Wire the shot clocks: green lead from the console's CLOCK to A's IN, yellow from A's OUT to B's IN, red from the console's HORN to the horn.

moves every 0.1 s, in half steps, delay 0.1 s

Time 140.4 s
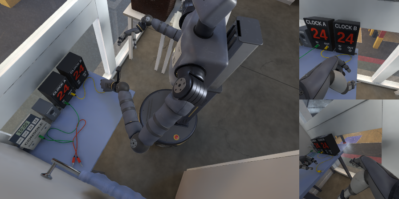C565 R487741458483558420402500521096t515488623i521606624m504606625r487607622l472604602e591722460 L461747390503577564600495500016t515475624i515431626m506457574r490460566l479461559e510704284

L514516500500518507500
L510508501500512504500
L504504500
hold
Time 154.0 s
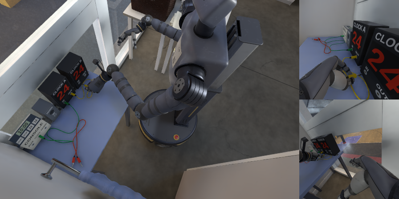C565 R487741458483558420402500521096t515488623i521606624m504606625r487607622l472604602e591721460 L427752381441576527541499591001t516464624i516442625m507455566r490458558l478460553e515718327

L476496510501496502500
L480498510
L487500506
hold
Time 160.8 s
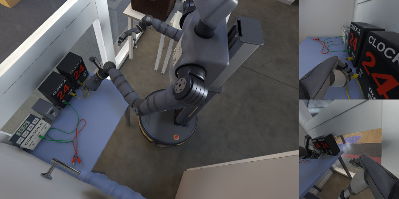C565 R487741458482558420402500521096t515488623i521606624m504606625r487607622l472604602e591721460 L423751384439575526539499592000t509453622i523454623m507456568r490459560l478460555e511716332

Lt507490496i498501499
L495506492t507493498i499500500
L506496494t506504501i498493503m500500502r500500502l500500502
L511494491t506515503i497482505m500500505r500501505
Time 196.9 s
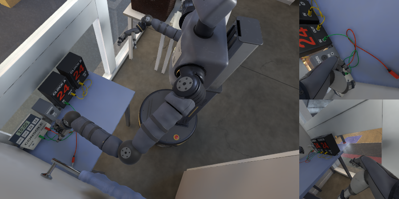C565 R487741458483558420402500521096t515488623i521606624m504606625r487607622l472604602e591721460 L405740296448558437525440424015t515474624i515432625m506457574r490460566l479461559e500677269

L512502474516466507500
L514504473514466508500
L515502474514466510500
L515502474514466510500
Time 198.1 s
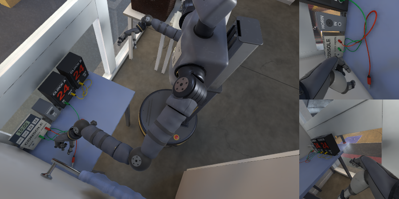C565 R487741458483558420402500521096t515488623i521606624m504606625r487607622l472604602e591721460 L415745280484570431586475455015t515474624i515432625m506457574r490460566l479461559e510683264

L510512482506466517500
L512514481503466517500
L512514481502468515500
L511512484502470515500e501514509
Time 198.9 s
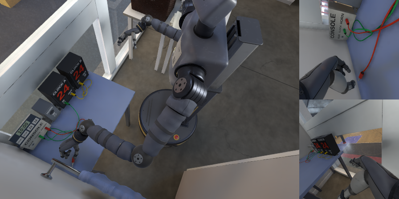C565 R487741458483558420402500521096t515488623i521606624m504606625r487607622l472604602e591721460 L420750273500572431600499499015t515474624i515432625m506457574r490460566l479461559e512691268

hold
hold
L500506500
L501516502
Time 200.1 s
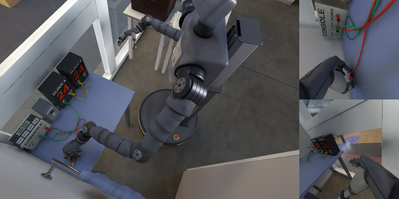C565 R487741458483558420402500521096t515488623i521606624m504606625r487607622l472604602e591721460 L420761273500572430600500500015t514474624i515432625m506457574r490460566l479461559e512695272

Lt501497500i501502500
Lt501494499i501505499m500500497r500500498l500499498
L502502499t501495499r500500497l500500497
L502504499t501494499i501506499m500500497
L500504500i501505499m500500497r500500497l501500498
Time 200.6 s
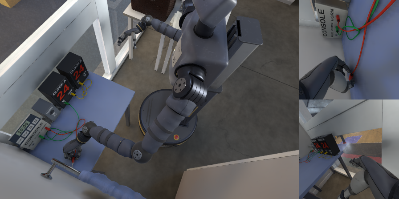C565 R487741458483558420402500521096t515488623i521606624m504606625r487607622l472604602e591721460 L420761273499572430600500500009t515469623i515435624m506457571r490460564l479461557e512695272

Lt501495499i501506499m500500497r500500497l501499498
Lt501494499i501507499m500500497l501499498
Lt501493498i501508498m500500497r500500497l500499498
Lt501493498i501509498m500500497l500500498
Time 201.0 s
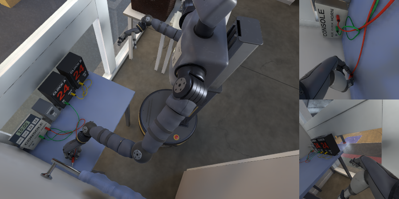C565 R487741458483558420402500521096t515488623i521606624m504606625r487607622l472604602e591721460 L420761273499572430600501500003t515465623i516438624m506457568r490460561l479460555e512695272

Lm500500497r500499497l500500498
Li501508498l500499498
L502494499499500498500t501493498i502509497m500499498r500499498
L502482499r500499498
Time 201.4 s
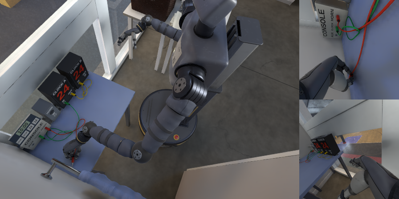C565 R487741458483558420402500521096t515488623i521606624m504606625r487607622l472604602e591721460 L420760273499572430600500500000t515464623i516440624m507457564r490459558l479459552e512695272

L499468498t501494498i501507498l500499499
L499462498t500498500i500502500m500499499r499499499
L500474500t500499500i500501500m500500501r499499501l500500501
hold
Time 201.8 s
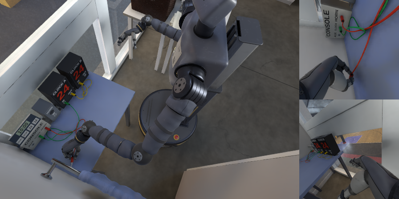C565 R487741458483558420402500521096t515488623i521606624m504606625r487607622l472604602e591721460 L420755273500571430600500499001t516464623i516440624m507456563r490458556l478458551e512693270

Lt500497499i500503499m500500502r500500502
L500500500m500500502l501501501
hold
L499496506501504497500
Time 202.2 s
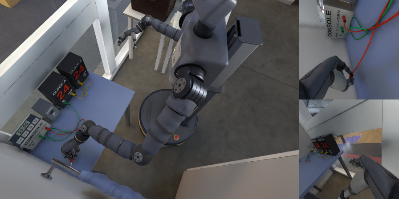C565 R487741458483558420402500521096t515488623i521606624m504606625r487607622l472604602e591721460 L420754273500571430600500500002t515464623i516440625m507456565r490458558l478459552e512693270

L497492511499510491500
L494484518499518484500
L494478525499524479500
L492476529497526476500
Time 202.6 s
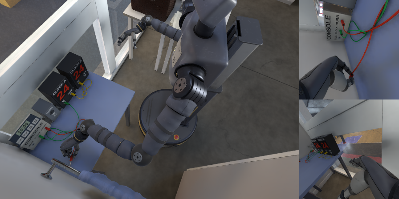C565 R487741458483558420402500521096t515488623i521606624m504606625r487607622l472604602e591721460 L420752275499571430599493492002t515464623i516440625m507456566r490458558l479460553e511691269

L491476531494528475500
L491474531495530477500t500498500
L494476532494530475500
L492482533492530476500
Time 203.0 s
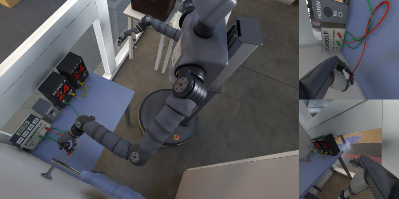C565 R487741458483558420402500521096t515488623i521606624m504606625r487607622l472604602e591721460 L418746282496569428591473470002t515465623i516440624m507456566r490458558l479460553e507687269

L491488534492530479500t500497499
L491496534490530480500
L492500536488530481500e476490518
L493500538488532481500
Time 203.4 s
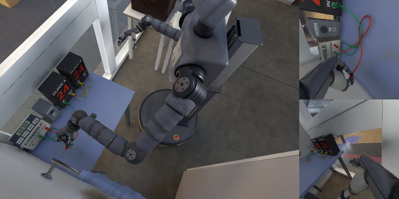C565 R487741458483558420402500521096t515488623i521606624m504606625r487607622l472604602e591721460 L416744289491565425579459455002t515464623i516440624m507456566r490458558l479460553e503685271

L492500536488532484500
L493502538489532486500
L493502538487532487500
L491500539488534489500
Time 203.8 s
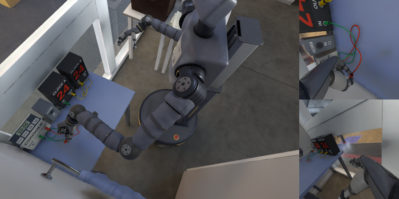C565 R487741458483558420402500521096t515488623i521606624m504606625r487607622l472604602e591721460 L414744297480560422560445442002t515464623i516440624m507456566r490458558l479460553e499684275

L492500540489536490500
L492500540489536493500
L494500539490536495500
L494500539492536495500
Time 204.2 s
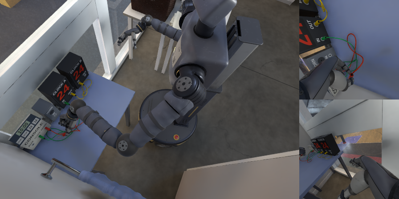C565 R487741458483558420402500521096t515488623i521606624m504606625r487607622l472604602e591721460 L411744305464554424539435435002t515464623i516440624m507456566r490458558l479460553e496684278

L492500540493536497500t500496499i500504499
L492500540494536499500t500497499i500503499
L492500540497538499500
L491500539500538500500
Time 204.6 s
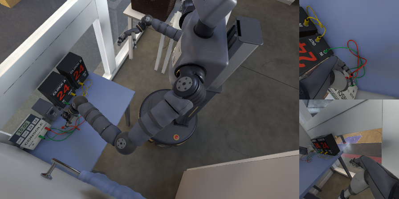C565 R487741458483558420402500521096t515488623i521606624m504606625r487607622l472604602e591721460 L409744315445551434519431431002t515464623i516440624m507456566r490458558l479460553e495683280

L492502536500538500500t501496499
L492508529503538501500t500497500
L489512521504538500500t501496499
L489520509504538500500t501495499i501505499m500500499
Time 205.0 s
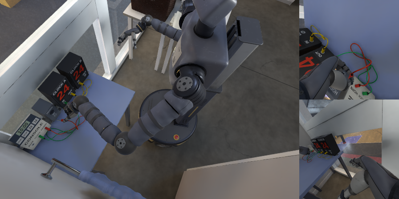C565 R487741458483558420402500521096t515488623i521606624m504606625r487607622l472604602e591721460 L406745324427552455496431428002t515464624i516440624m507456566r490458558l479460553e495682279

L490524504504538500500t501496499i501504500
L493528500506536499500t500497499i500503499
L491524501508534497500i500504499m500500501
L493520500506526499500t500496499
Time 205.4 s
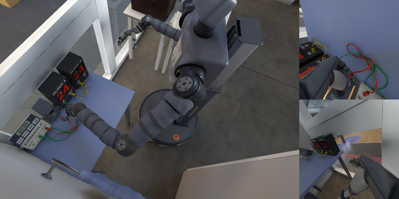C565 R487741458483558420402500521096t515488623i521606624m504606625r487607622l472604602e591721460 L404750326419553476478434429001t515464624i516440625m507456565r490458558l479460553e495682277

L494512501503518501500t501496499
L498506501
hold
hold
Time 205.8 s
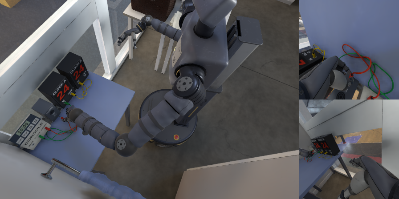C565 R487741458483558420402500521096t515488623i521606624m504606625r487607622l472604602e591721460 L402753326417554489468435431001t515464624i516440625m507456566r490458558l479460553e495682278

L495498503501498502500
L487496506502496503500
L480496510
L479498511501498502500e483494518
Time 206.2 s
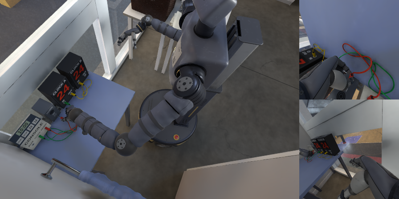C565 R487741458483558420402500521096t515488623i521606624m504606625r487607622l472604602e591721460 L401753327416553488469436430001t515464624i516440625m507456566r490458558l479460553e495682279

L482498509e486496516
L487500506
hold
L498500501
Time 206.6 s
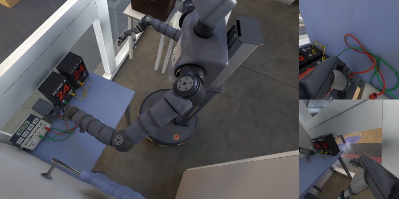C565 R487741458483558420402500521096t515488623i521606624m504606625r487607622l472604602e591721460 L397752329416553488470436429001t515464624i516440625m507456566r490458558l479460553e492682282

hold
hold
L496498500t501494499i501506499
L493498500t501492498i501508498m500500499r500500499l500499499
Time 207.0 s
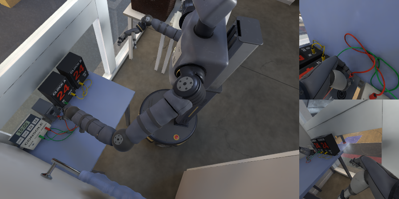C565 R487741458483558420402500521096t515488623i521606624m504606625r487607622l472604602e591721460 L397752329416553487470436429001t515464624i516440625m507456566r490458558l479460553e492682282

L492498503m500499498
L490498504t501490497i502510497r500499498
L490498504t501488496i502512496l500500499
Lt501485495i502514495m500500499
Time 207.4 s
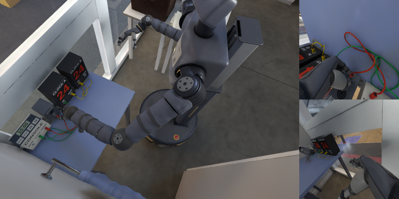C565 R487741458483558420402500521096t515488623i521606624m504606625r487607622l472604602e591721460 L396752329416553488470436429001t515463624i516441625m507455564r490458557l478459552e491682284

Lt501484494i502517494
Lt501482493i503519493
Lt501485495i502515495
Lt501495498i501505498
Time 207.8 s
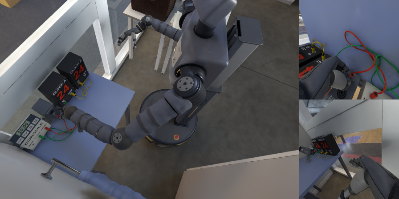C565 R487741458483558420402500521096t515488623i521606624m504606625r487607622l472604602e591721460 L395752329416553488470436429000t515463624i516441625m507455563r490457556l478459551e491682284

Lt500501500i500499500
Lt500502500i500497500
Lt500503500i500497500
hold
hold
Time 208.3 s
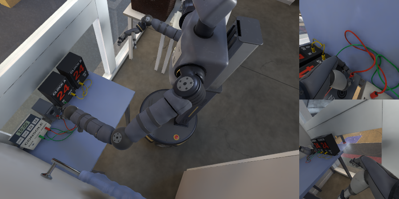C565 R487741458483558420402500521096t515488623i521606624m504606625r487607622l472604602e591721460 L395752329416553488470436429003t515465624i516438625m507455563r490457556l478459551e491682284

Lt500502500m500500502r500501502l500500501
Lt500503500m500501505l500501503
Lm500501504r500502506
L502502499m500501507r500501504l501502505
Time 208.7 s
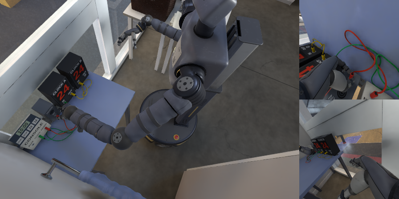C565 R487741458483558420402500521096t515488623i521606624m504606625r487607622l472604602e591721460 L395752329416553488470436429007t515468624i516437625m507456566r490458558l478459553e491682284

L510504496m499500504l501500503
L517504494m499499504r500500502l500500503
L521504492m500500502r500500502l500500502
L518504491m500500502r500500502
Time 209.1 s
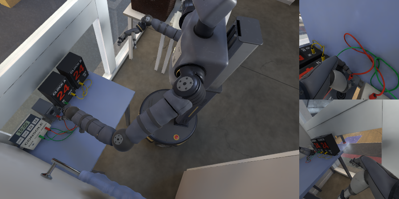C565 R487741458483558420402500521096t515488623i521606624m504606625r487607622l472604602e591721460 L398753328416553488470436429008t515469624i516437625m506456572r490459563l478460558e493682281

L511502495m500500502r500500502l501500501
Lm500500502r500500502l501500501
hold
Lr500501501
Lt500498500i500503500l500500501
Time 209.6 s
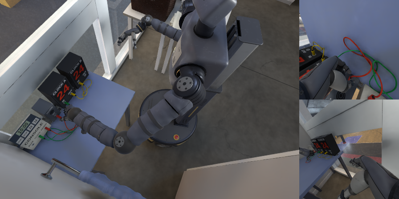C565 R487741458483558420402500521096t515488623i521606624m504606625r487607622l472604602e591721460 L399753327416553488470436429008t515469624i516437625m506456574r490459566l479461559e494682280

L499498498t500497500i500504500
L496498498i500504500
Lt500497500i500504500
Li500504500
Lt499498500i500504500
